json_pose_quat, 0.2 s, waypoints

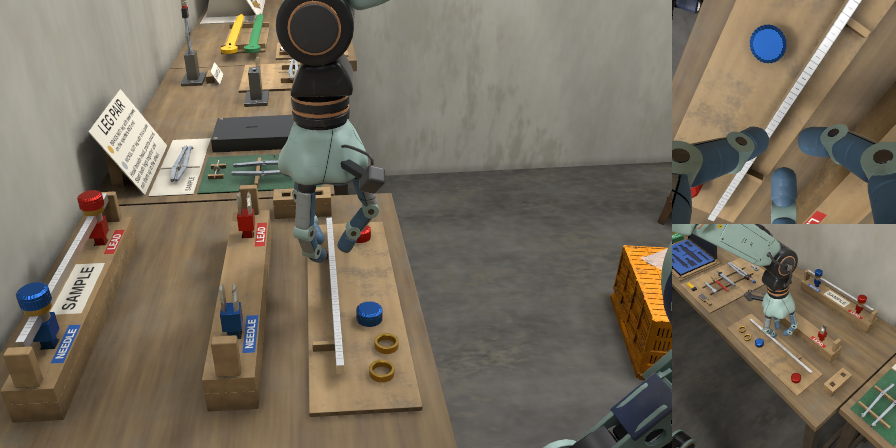R 475 -131 83, 0 0 -100, 98 -19 0, 24, tips 0 -20 147, 17 10 147, -18 10 147. Camera 617 491 477, -21 -84 -50, -97 26 -3
{"arm": {"position": [0.475, -0.131, 0.083], "rotation": [0.001, 0.771, 0.636, 0.000], "gripper": 0.024, "thumb": [0.000, -0.020, 0.147], "index": [0.017, 0.010, 0.147], "middle": [-0.018, 0.010, 0.147]}}

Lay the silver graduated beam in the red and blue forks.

{"arm": {"position": [0.473, -0.133, 0.064], "rotation": [0.002, 0.776, 0.630, -0.003], "index": [0.018, 0.010, 0.147], "middle": [-0.017, 0.010, 0.147]}}
